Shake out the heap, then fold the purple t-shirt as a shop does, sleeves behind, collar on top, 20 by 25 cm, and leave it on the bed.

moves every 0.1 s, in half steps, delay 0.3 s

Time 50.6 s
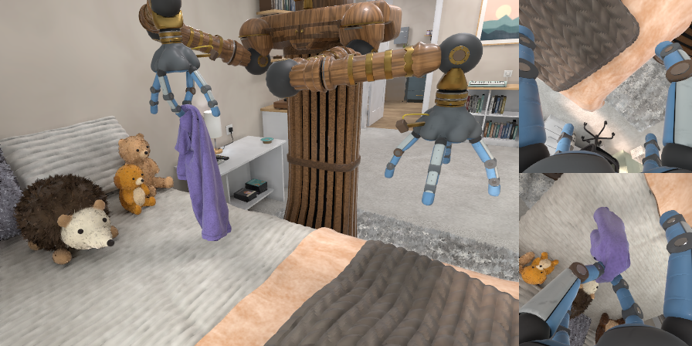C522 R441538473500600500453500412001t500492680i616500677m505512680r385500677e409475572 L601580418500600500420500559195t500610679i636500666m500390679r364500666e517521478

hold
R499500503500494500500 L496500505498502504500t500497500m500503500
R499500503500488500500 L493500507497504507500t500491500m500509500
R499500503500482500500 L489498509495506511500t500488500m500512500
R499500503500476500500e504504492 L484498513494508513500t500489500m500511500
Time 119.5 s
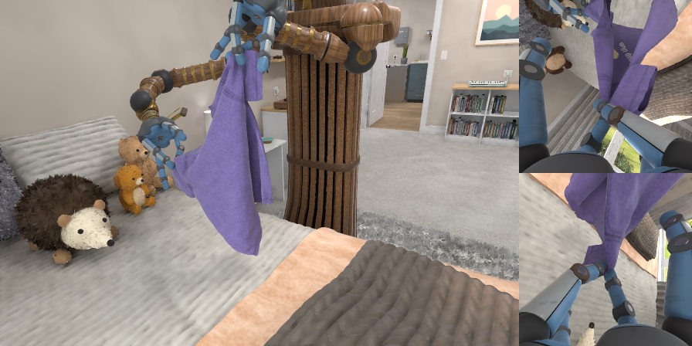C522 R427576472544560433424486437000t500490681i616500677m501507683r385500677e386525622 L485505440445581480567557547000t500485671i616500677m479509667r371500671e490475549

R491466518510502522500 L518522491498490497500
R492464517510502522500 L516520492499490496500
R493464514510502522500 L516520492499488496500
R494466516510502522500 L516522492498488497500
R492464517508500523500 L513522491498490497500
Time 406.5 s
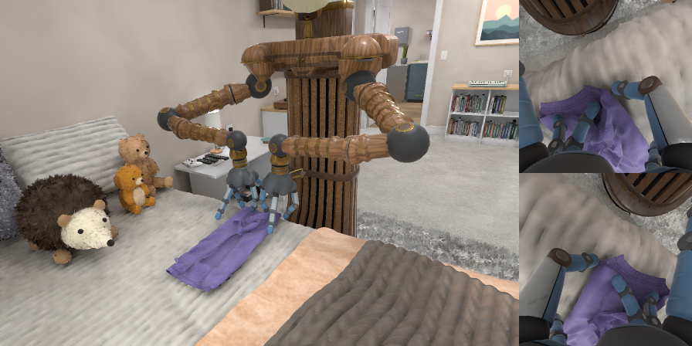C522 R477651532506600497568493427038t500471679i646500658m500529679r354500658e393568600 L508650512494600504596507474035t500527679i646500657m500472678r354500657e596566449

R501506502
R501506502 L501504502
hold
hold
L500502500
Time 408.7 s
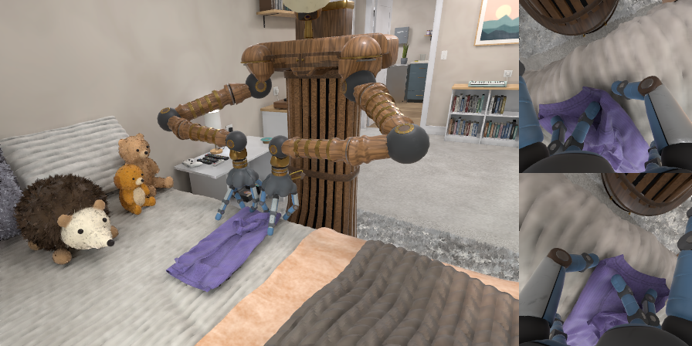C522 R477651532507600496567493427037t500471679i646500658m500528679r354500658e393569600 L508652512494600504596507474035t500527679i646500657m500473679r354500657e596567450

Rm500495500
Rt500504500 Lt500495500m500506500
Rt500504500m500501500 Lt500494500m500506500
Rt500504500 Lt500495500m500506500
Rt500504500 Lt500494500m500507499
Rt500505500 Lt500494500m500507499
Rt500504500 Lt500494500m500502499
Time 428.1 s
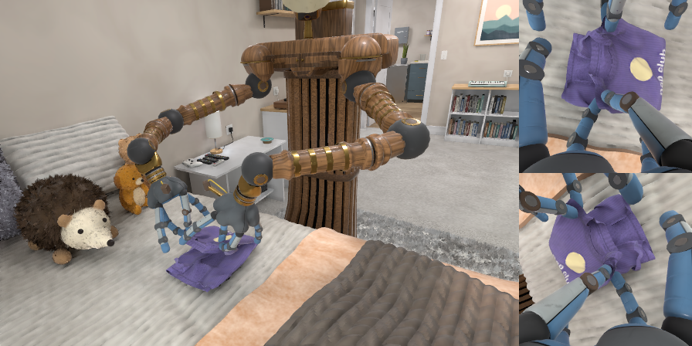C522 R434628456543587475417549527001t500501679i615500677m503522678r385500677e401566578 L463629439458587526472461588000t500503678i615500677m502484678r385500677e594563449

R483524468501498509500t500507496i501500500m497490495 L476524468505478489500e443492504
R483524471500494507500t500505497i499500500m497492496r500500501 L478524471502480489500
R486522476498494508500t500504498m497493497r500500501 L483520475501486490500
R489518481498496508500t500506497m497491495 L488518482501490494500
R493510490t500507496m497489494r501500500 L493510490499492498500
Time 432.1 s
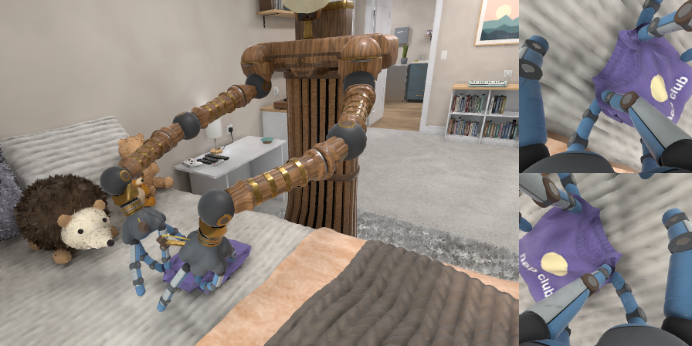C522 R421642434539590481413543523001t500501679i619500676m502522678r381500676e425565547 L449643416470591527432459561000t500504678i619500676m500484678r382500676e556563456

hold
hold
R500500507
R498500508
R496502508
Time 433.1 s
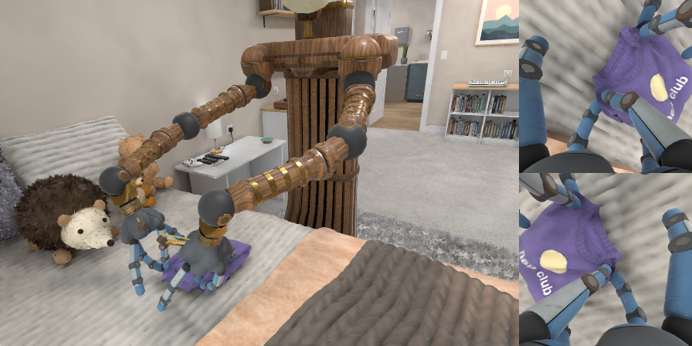C522 R420643435540590482412543522001t500501679i619500676m502522678r381500676e425565547 L449643417470591527432459561000t500504678i619500676m500484678r382500676e557563456

L501500502
hold
hold
Lt500495497m500507496r499500500
R499498506t500497501i507500496m498496498r493500496 L504498502t500502499i507500496m500503498r492500496
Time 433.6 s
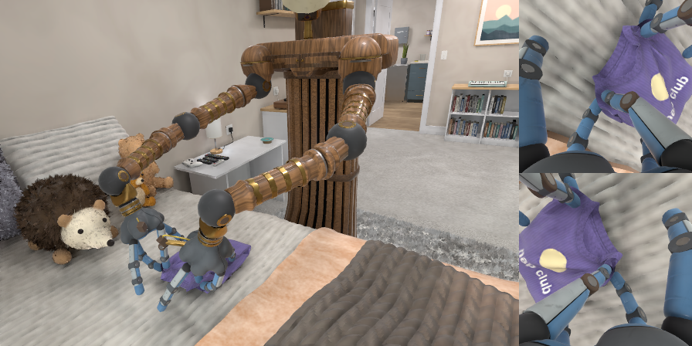C522 R419643436540590482412543522001t500501679i619500676m502522678r381500676e424566548 L449643416470591527432459561000t500504678i619500676m500484678r382500676e557563456

R497496507t500488501i517500490m498502500r483500490 Lt500515501i517500490m500495499r483500490
R496496508t500475501i524500484m498506501r477500485 L506496501t500515499m500489501r483500490
Rt500474500m499507501r479500485 Lt500519501i516500489m500488502r484500489
R500498507t500480501i513500490 L504498499t500512500i514500490r486500489
Rt500493498 Lt500508501
R501500504 Lm500499500
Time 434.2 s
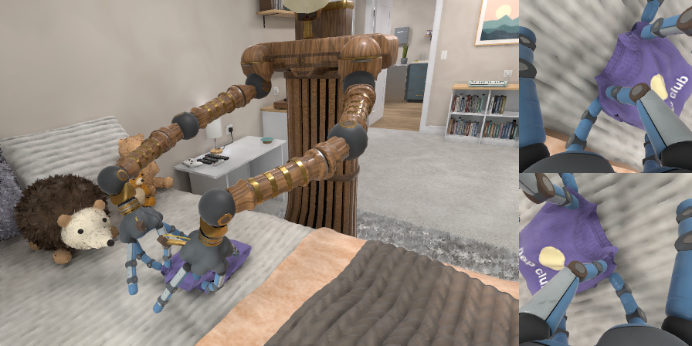C522 R418642436540590482412543522020t500484680i637500665m501524678r363500665e423565548 L450643416470591527432459561018t500517678i634500667m500479678r366500667e557563456

hold
Li501500499
hold
hold
Rt500500501
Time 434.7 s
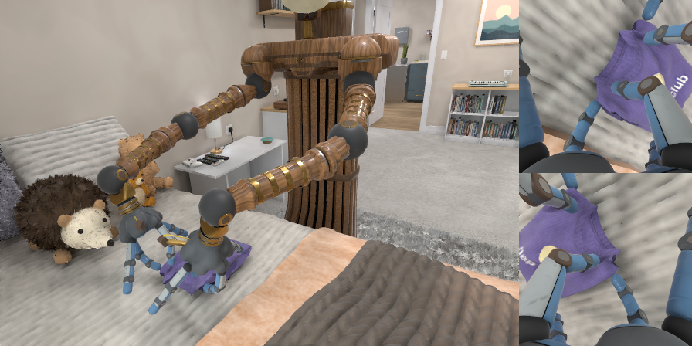C522 R418642436540590482412543522036t500473678i646500657m500528679r354500658e423565548 L450643416470591527432459561034t500527679i646500658m500473679r354500658e557563455

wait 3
R499492506 L506492501
R496484508 L509484499
R492476510e499480496 L511476498e493482500
R493472512 L511472498e493478497
R493470514 L513470498
R493472514 L514472500
R494470513 L513472501
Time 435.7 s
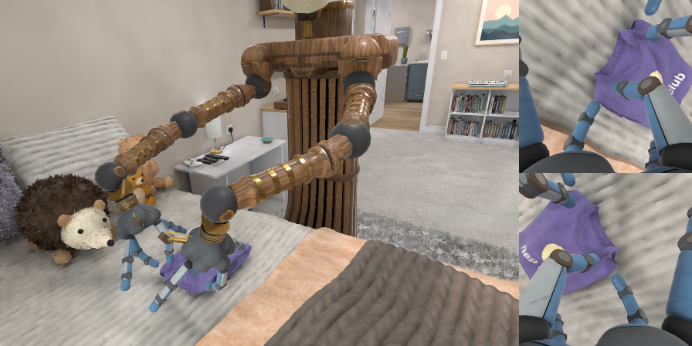C522 R417639437539590481412543522036t500473679i646500657m500528679r354500658e421564550 L451639415470591527432459561034t500527679i646500658m500473679r354500658e559561454

R498472516 L514472503
R498476516 L513476506
R499482513 L511482505
L505490504
R502498503
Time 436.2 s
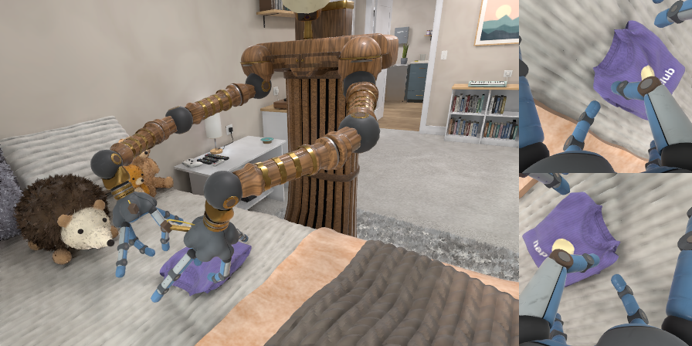C522 R415631440539590481412543522036t500473679i646500657m500528679r354500658e416560554 L454631415470591527432459561034t500527679i646500658m500473679r354500658e564557452

hold
hold
hold
R501500504
hold
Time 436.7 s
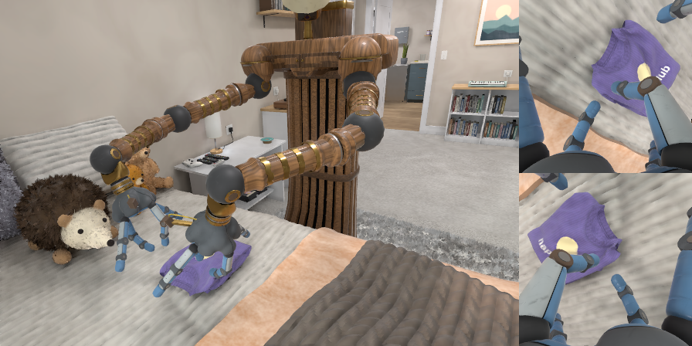C522 R414628441540590481412543522036t500473679i646500657m500528679r354500658e415559556 L456629415470591527432459561034t500527679i646500658m500473679r354500658e566556451

R499502503
hold
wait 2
R502492511t500494500m500505500 L509492506t500505500m500495500
R503484519501500504500t500489500m500511500 L519484511499500498500t500511500m500489500
R506476527502500506500t500484499m500516500e481482522 L527476516495500496500t500515500m500484500
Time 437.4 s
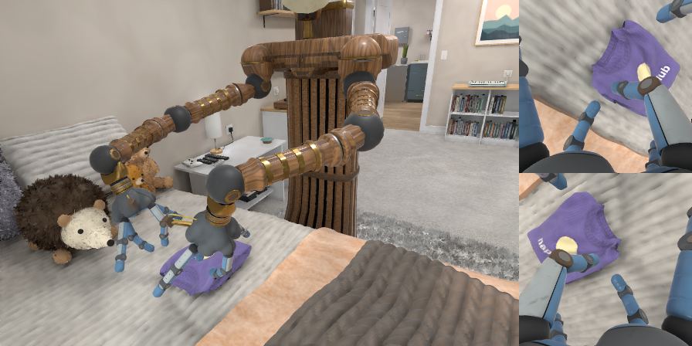C522 R414629441540590482412543522036t500473679i646500657m500528679r354500658e415560555 L456629415470591527432459561034t500527679i646500658m500473679r354500658e566556451

R507470536503502508500t500483499m500518500e474478527 L535470520493500497500t500517500m500481500
R507466543504502509500t500482500m500519500e472476530 L543466524492500496500t500518500m500481500
R509464547504500509500t500482500m500519500e473476532 L548464526491502494500t500518500m500481500e544464490
R508464548504498509500t500482500m500519500e475472531 L548466526493502493500t500518500m500481500e540464495
R507468550504498509500t500482500m500519500 L548466526496500493500t500518500m500481500e540468495
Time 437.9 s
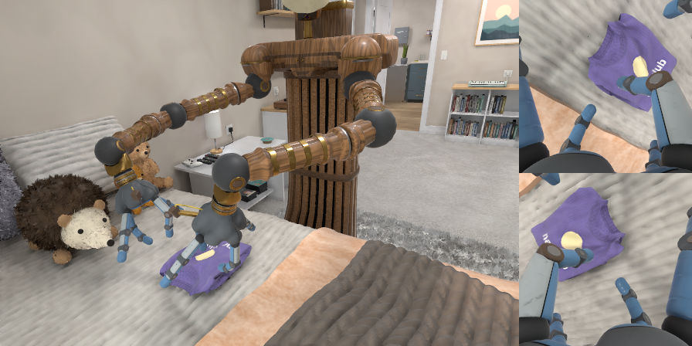C522 R415624446535592482411539523065t500457678i646500657m500542679r354500658e408557563 L461624418471593524431463562063t500542679i646500658m500459679r354500658e575552449

R507468553506500508500t500482500m500519500 L551468526494500492500t500518500m500481500e538466496
R507468553507500510500t500482500m500520500 L554468527493502490500t500518500m500481500e537466497
R505470554507500510500t500482500m500519500 L555470526494502492500t500518500m500481500
R505470554507500510500t500482500m500519500 L554470524494500492500t500518500m500481500
R506474556508498509500t500484500m500519500 L555474526495500489500t500518500m500481500e530464502
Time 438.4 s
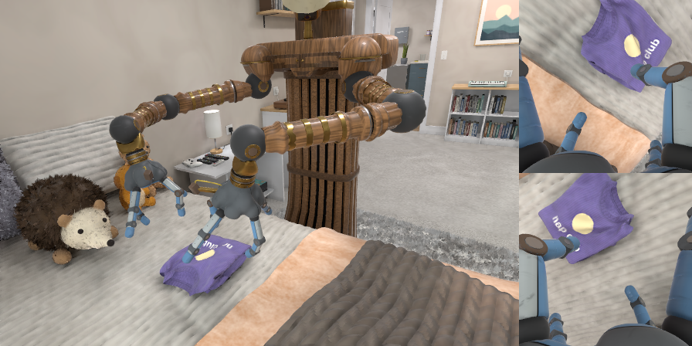C522 R416614460525596485407528525121t500429679i646500657m500570679r354500658e399549575 L475614424477596516429472565119t500570679i646500658m500431679r354500658e590542447

R506472556508498509500t500484500m500519500 L554472527495500489500t500518499m500481499e527456504
R507474558507500510500t500487501m500517500 L555476528494500492500t500515500m500482499
R510476558506500508500t500491501 L553478529494502492500
R510478558506500508500t500493500e490468528 L553476532493502490500t500506500
R512484557508500509500e494466521 L552482535495500489500t500504499
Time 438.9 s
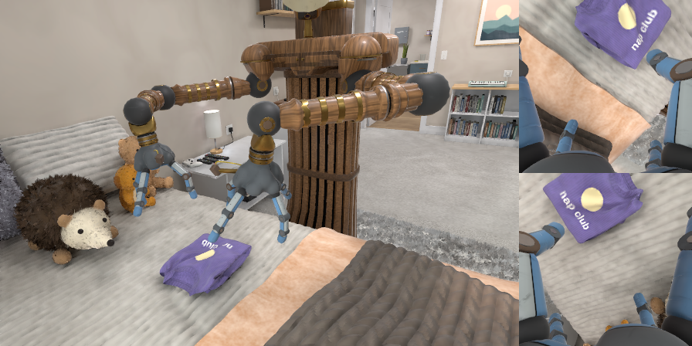C522 R417606475515598491405517526178t500402679i646500657m500599679r354500658e394541586 L490606431485598510428482567176t500598679i646500658m500402679r354500658e603532447

R516486557507500507500t500498499e494472523 L552486535496500491500t500502499
R517488558507500507500 L550488536496500491500
R517486554507498507500 L545486535496500491500t500499500
R517494547506498506500 L539492534497500492500
R513496537503500505500 L529494526498500494500
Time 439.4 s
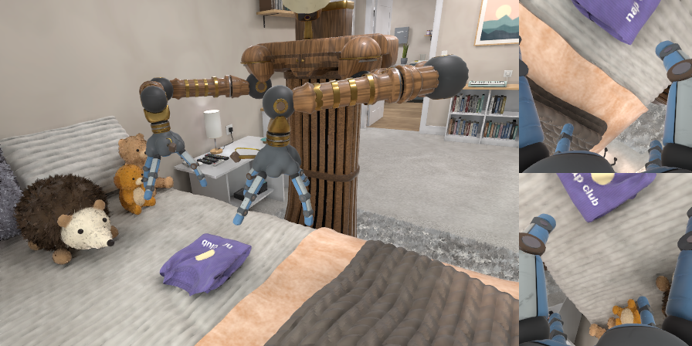C522 R420601491506600495404507527195t500390679i646500657m500610679r354500658e390534596 L505601440493600504427492568195t500610679i646500658m500390678r354500658e614524449

R509496528 L522498519499500496500
R506498516503500501500 L512500511
hold
hold
hold
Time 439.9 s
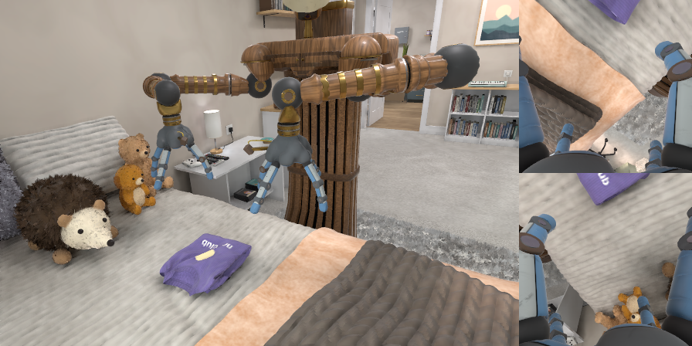C522 R424598503500600499404501526195t500390679i646500657m500610679r354500658e389530602 L515598447499600500427499568195t500610678i646500658m500390679r354500658e620519451

hold
R503500501
hold
hold
R501502502
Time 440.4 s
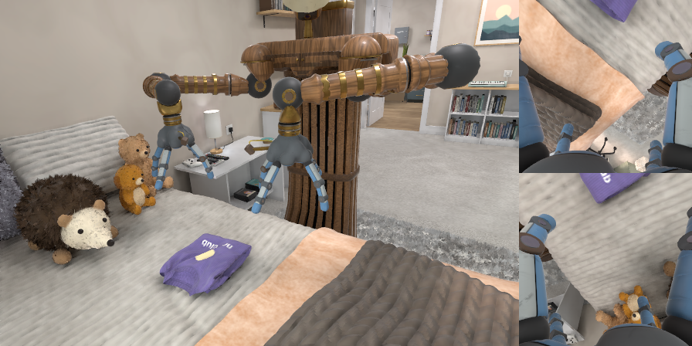C522 R424598503500600500404500526195t500390679i646500657m500610679r354500658e389530602 L515598447499600501427499568195t500610678i646500658m500390679r354500658e620519451

hold
hold
hold
hold
hold
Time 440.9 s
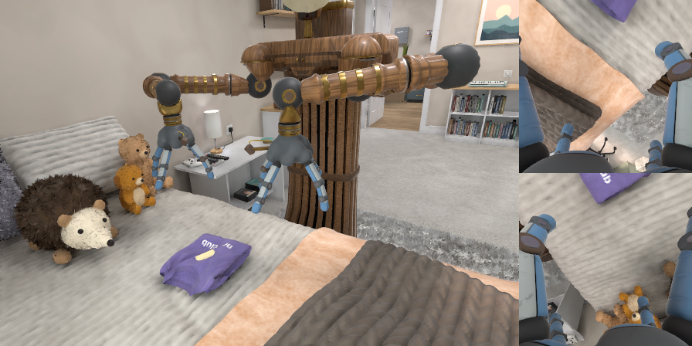C522 R424598503500600500404500526195t500390679i646500657m500610679r354500658e389530602 L515598447499600501427499568195t500610678i646500658m500390679r354500658e620519451

hold
hold
hold
hold
hold
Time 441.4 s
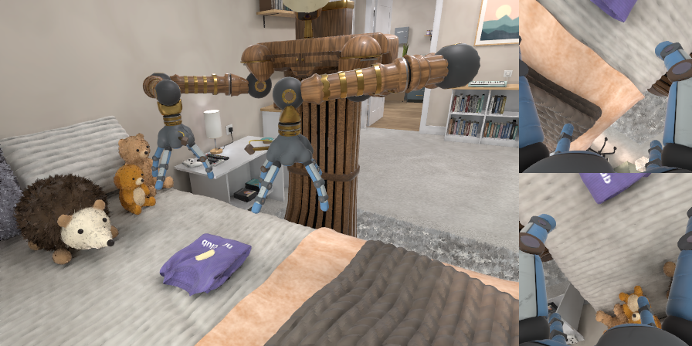C522 R424598503500600500404500526195t500390679i646500657m500610679r354500658e389530602 L515598447499600501427499568195t500610678i646500658m500390679r354500658e620519451

done
